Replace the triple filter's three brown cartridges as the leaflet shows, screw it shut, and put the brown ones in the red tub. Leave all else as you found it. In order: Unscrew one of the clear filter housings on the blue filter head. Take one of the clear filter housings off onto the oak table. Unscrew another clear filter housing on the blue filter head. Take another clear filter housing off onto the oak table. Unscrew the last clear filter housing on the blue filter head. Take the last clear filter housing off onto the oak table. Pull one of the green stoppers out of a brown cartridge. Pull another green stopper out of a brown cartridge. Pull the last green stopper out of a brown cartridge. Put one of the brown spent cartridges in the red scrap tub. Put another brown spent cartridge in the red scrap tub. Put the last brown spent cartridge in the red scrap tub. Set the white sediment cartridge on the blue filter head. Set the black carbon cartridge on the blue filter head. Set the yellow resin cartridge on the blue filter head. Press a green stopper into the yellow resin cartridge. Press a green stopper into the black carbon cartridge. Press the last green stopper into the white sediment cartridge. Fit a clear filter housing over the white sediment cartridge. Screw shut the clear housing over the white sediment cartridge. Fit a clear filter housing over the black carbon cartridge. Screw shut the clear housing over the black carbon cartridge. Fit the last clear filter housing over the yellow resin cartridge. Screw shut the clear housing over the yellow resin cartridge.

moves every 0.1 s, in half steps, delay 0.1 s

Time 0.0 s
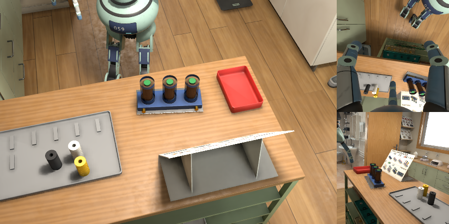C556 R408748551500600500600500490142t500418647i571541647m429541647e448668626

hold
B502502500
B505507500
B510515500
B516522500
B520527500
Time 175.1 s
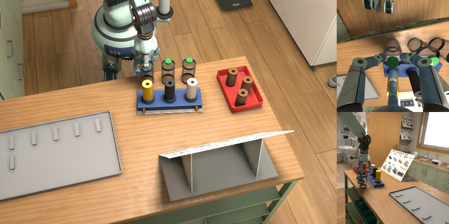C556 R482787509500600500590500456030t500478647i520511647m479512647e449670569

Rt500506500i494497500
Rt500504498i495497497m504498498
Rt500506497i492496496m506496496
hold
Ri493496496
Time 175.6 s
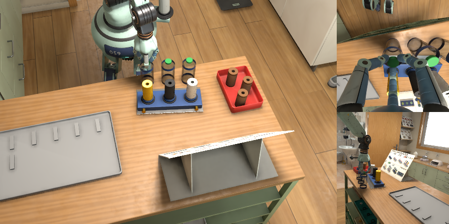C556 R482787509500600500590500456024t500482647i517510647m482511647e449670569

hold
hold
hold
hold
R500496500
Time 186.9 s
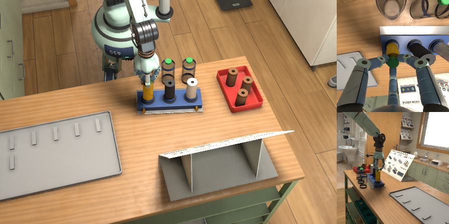C556 R484782480500600498590499456024t500481647i517509647m482511647e455677551

hold
R500504500
hold
R499502503
R500498500
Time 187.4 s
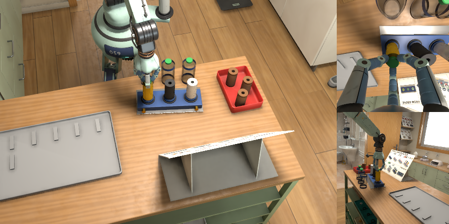C556 R484782480500600498590499456023t500481647i517509647m482510646e455677551

R504498499
hold
R499498496
R499496496
R499498498
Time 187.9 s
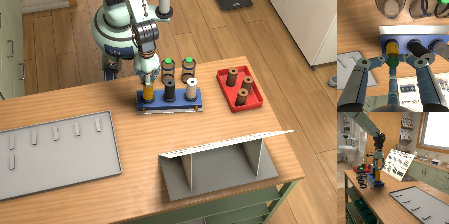C556 R484782479500600498590499456024t500481647i517509647m482511647e455677551

hold
R499502498
R500504500
R500504500
hold
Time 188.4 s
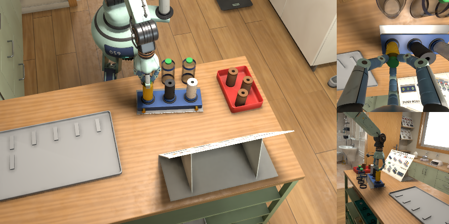C556 R484782479500600498590499456024t500481647i517509647m482511647e455677550

R500502500
Ri493498497m506496497
R500504500
hold
R500500500
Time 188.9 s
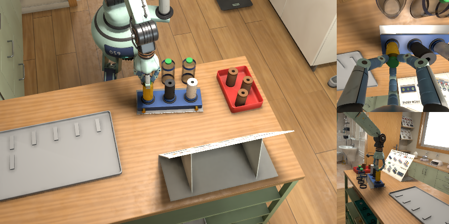C556 R484782479500600498590499456023t500481647i517509647m482510646e455677550

R500498500
R499500498
hold
R500502500
R500504500
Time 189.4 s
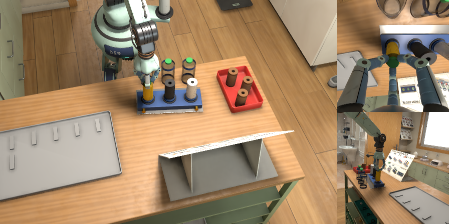C556 R484782479500600498590499456024t500481647i517510647m482510646e455677550

hold
R500504500
hold
hold
R500502500
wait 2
R499498498
hold
R500502500
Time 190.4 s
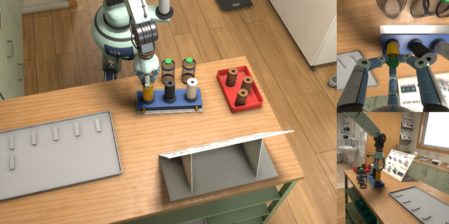C556 R484782479500600498590499456024t500481647i517510647m482510646e455677550

Rt500505497i495497498m507497497
R500502500
R499504498
R497502499
R496500501
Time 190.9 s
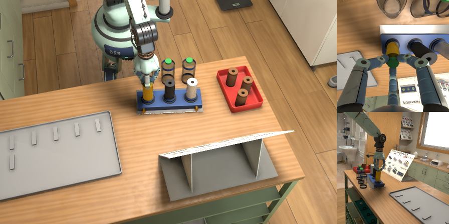C556 R484782479500600498590499456023t500481646i517509646m482511646e455677550

hold
R500502500
hold
R500504500
hold
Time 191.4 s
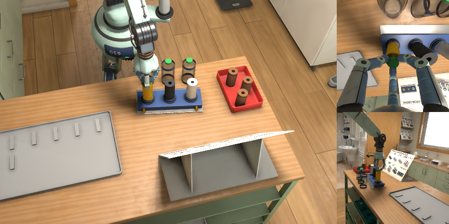C556 R484782479500600498590499456023t500481646i517510646m482511646e455677550

R498500501
R496500501
hold
hold
R500504500
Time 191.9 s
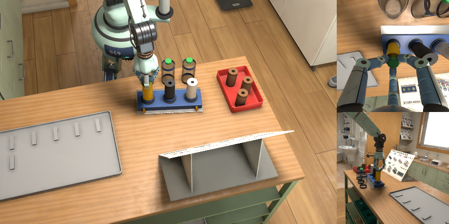C556 R483782479500600498590499456024t500482646i517510647m482511646e454677551

hold
hold
R499500503
R497500503
R499500503
R501498502
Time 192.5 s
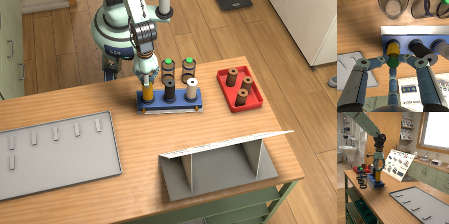C556 R483782480500600498590499456024t500482646i517510647m482511646e454677551

R503498501
R503498501
R503496503
hold
R500500500
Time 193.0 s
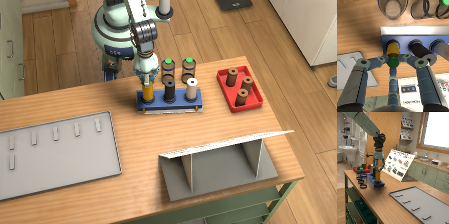C556 R484781480500600498590499456024t500482646i517510647m482511646e454677552

R500502500
R500502500
R500504500
R499504498
R499502498
R502498499
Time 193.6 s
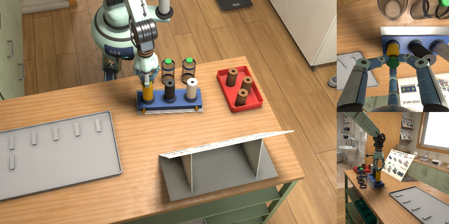C556 R484782480500600498590499456023t500482646i518510647m482511646e454677551

R503498501t500504499i493498498
R503500501
R504498501
hold
hold
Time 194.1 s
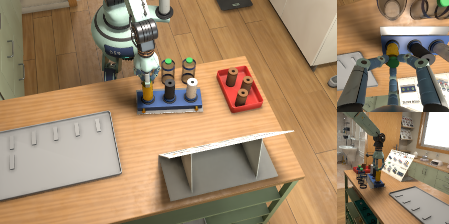C556 R484781480500600498590499456024t500482647i517510647m482511646e454677552

hold
R500502500
hold
R500502500
R500502500
R500504500
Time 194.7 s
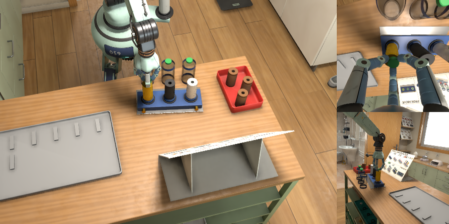C556 R484781480500600498590499456024t500482647i517510647m482511646e454677551

hold
R497502499
R499500498
R502498499
R504500499
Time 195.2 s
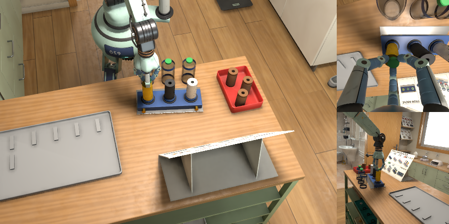C556 R484781480500600498590499456024t500482647i517510647m482511646e454677551

R501498497
R501496497
hold
R500500500
R500502500
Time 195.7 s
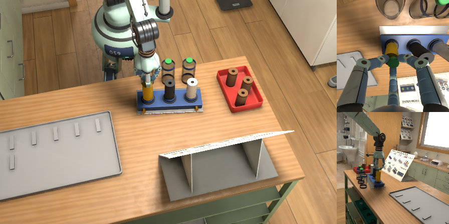C556 R485781480500600498590499456024t500482647i517510647m482511646e455677551

hold
Ri493497497
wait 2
R500498500503500501500
R500494500504500501500
R497494499505500496500
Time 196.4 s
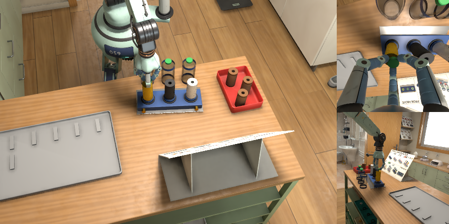C556 R485780480500600499590500456024t500482647i517510647m482511646e455677551

R495494498506502492500
R492494496507502489500
R492496496506500487500
R495500498503500490500
hold
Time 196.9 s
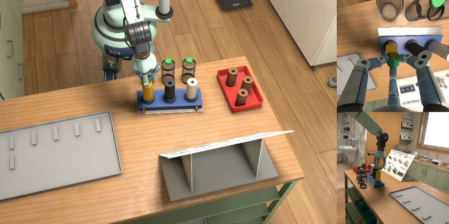C556 R484779479509600504589494455024t500482647i517510647m482511646e453677550

hold
hold
R500502500498500507500
R503504501493500517500
R504506501493500517500
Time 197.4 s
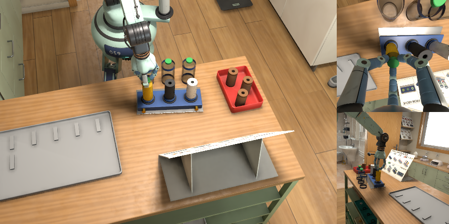C556 R484780479504600502589498455024t500482647i517510647m482511646e454677550

R503508501
R500510500499500503500
R500508500
R500508500
R500508500
